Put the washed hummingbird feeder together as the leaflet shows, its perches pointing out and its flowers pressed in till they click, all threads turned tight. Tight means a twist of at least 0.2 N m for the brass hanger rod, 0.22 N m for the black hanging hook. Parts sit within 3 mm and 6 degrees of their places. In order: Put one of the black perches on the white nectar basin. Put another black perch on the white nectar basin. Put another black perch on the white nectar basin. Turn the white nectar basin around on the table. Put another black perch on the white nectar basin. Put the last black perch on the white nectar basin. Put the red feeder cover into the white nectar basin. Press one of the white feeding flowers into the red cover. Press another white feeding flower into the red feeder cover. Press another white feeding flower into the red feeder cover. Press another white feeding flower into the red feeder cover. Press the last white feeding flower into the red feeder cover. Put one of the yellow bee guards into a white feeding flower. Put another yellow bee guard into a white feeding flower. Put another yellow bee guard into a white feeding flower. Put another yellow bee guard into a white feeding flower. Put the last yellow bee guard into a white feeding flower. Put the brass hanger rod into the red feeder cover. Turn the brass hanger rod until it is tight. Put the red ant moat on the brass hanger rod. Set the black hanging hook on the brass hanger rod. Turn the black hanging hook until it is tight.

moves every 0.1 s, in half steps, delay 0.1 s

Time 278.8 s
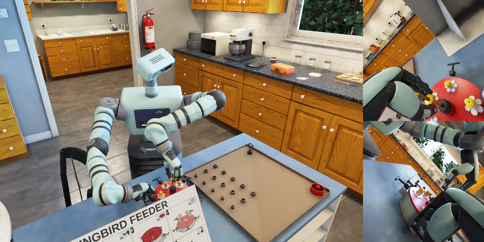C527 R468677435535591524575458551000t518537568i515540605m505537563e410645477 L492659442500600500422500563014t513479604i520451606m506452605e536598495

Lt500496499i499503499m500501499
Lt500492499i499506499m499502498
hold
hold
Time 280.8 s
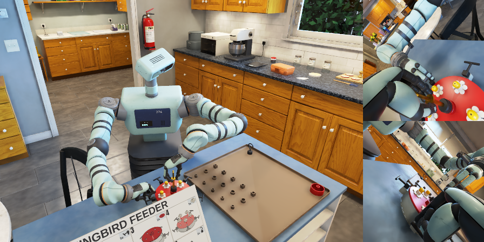C527 R468677435535591524575458551000t518537568i515540604m505537563e410645477 L491659442501600500600499509010t513477604i521452606m505454604e559630497

L498496503500594500500
L496496502500574500500
L495498504501536498500
hold
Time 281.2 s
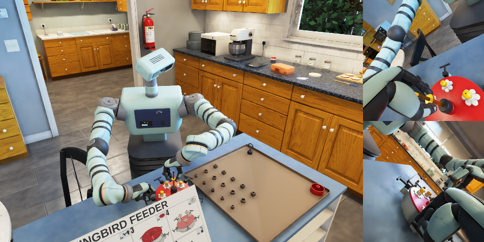C527 R468677435535591524575458551000t518537568i515540604m505537563e410645477 L491659441499600500592500460011t513477604i521452605m505454604e547630491

Li498508497m500501500
L499496504500500500500
hold
Lt500495499i499504499
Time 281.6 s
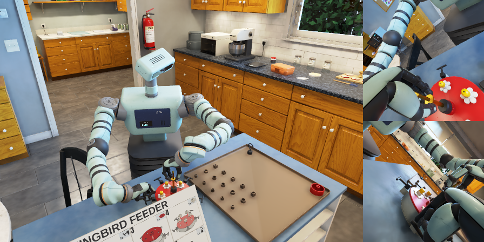C527 R468677435535591524575458551000t518537568i515540604m505537563e410645477 L491659442500600500591500459011t512477604i520453605m506454605e546630491

Lt501500500i501500500m500500499
Lt500501500i500499500m500499500
Lt500501500i500498500m500498500
Lt500502500i499498500m500497500
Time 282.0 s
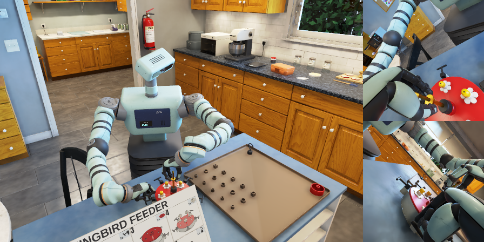C527 R468677435535591524575458551000t518537568i515540604m505537563e410645477 L491659442500600500591500459014t513479604i521451606m506453605e546629491

Lt500502500i500497500m500497500
Lt500507500i500489500m500488501
Lt500505500
Lt500502500
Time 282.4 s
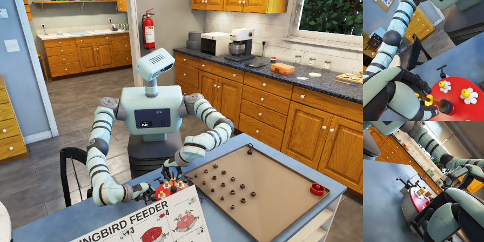C527 R468677435535591524575458551000t518537568i515540604m505537563e410645477 L491659442500600500591500459028t512484604i521443606m506443605e546629491

Lt500498500
Lt500497500
hold
L503498502500476500500
L509498504500432500500
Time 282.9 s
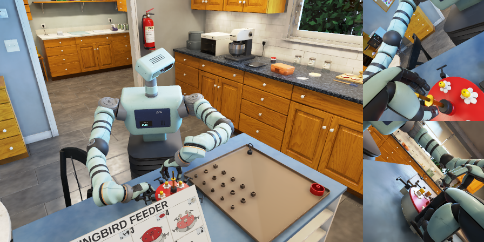C527 R468677435535591524575458551000t518537568i515540604m505537563e410645477 L491659442500600500594500466029t513482604i521440606m506440606e548630492

L512496504500402500500
L508496503499392502500
L500496503499392502500
L499496502499392502500
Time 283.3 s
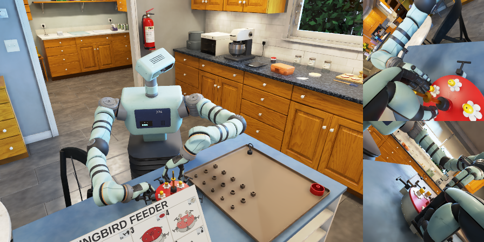C527 R468677435535591524575458551000t518537568i515540604m505537563e410645477 L493659442501600501591499542029t513481604i521440606m506440606e564627501

L499496502499394502500
L498496503499394502500
L498496503500392500500
L499496502500392500500
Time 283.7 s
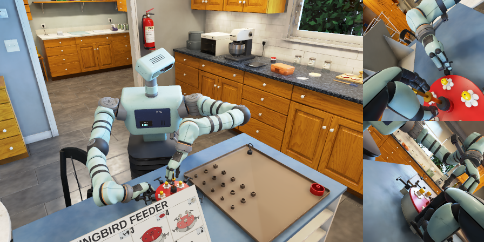C527 R468677435535591524575458551000t518537568i515540604m505537563e410645477 L493660442500600502531499595029t513481604i521440606m506440606e564616502

L499494502498392499500
L499494502498392499500e417438471
L499496502500392497500
L500496503500392497500
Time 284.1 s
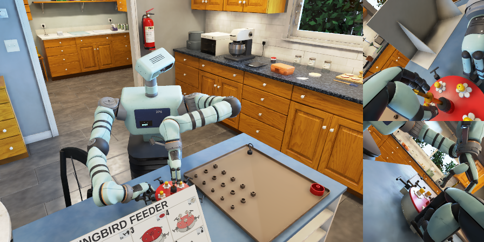C527 R468677435535591524575458551000t518537568i515540604m505537563e410644477 L493660442498600501443498582029t513481604i521440606m506440606e548603497

L500494503500416497500
L499492502498460496500
L500494503500490497500
hold
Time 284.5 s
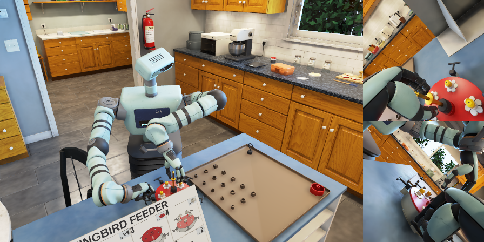C527 R468677435535591524575458551000t518537568i515540604m505537563e410644477 L493659442500600500422500563029t513481604i521440606m506440606e537597496

L500496503
Lt500495500i499506500m500506500
hold
Li500506499m500506499
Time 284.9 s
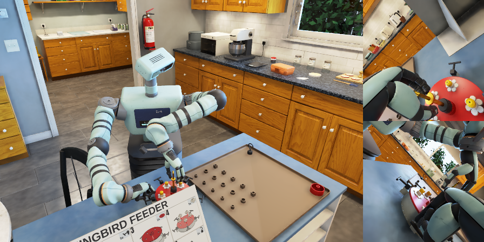C527 R468677435535591524575458551000t518537568i515540604m505537563e410644477 L493659442500600500422500563021t513478604i520444606m506444606e537597496

Lt500496500i500506499m500506499
Lt500496500i500505500m500506500
Lt500501500i500504500
Li500504500m500505500
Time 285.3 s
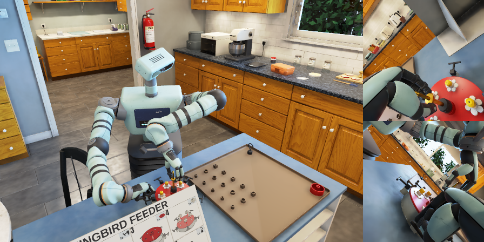C527 R468677435535591524575458551000t518537568i515540604m505537563e410644477 L493659442500600500422500563014t513477605i520449605m506451605e537597496

L500498503i500499500m500506500
Li500499500m500506500
Lt500495499i499502499m500501499
Lt501491498i499505499m499502497
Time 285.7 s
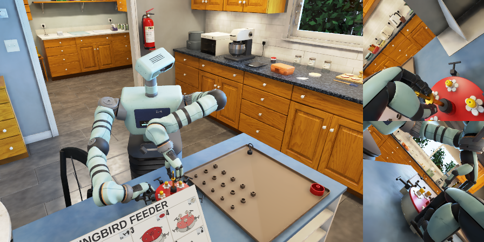C527 R468677435535591524575458551000t518537568i515540604m505537563e410644477 L493659442500600500422500563013t513478604i520449605m506455606e537597496

Lt501494499i500504499m499501498
Lt501494499
Lt501493499i499504499m500502499
L499496502500522500500
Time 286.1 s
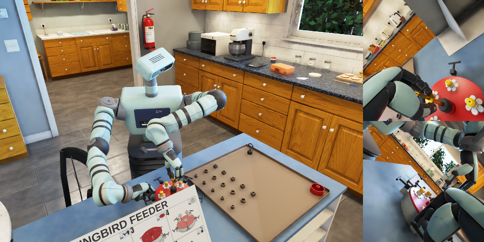C527 R468677435535591524575458551000t518537568i515540604m505537563e410644477 L493659442500600500422500563011t513476604i520450605m505455605e537597496

L499498502500560500500t501492498i499505498m500503499
L499498502500584500500t500493498i499507498
L500498503499592502500t500492498i499508498
L500498503499594502500t500491498
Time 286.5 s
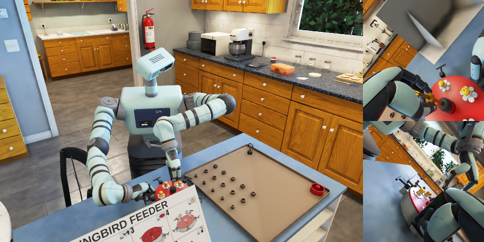C527 R468677435535591524575458551000t518537568i515539604m505537563e410644477 L492659442500600501468500595010t513475604i520450606m505456605e552606498

L499498502500594500500t500490497i498509497m500503499
L498498503500594500500t500490497
L498498503500594503500t500489497i498510496
Ri499502501 L499498502500594503500
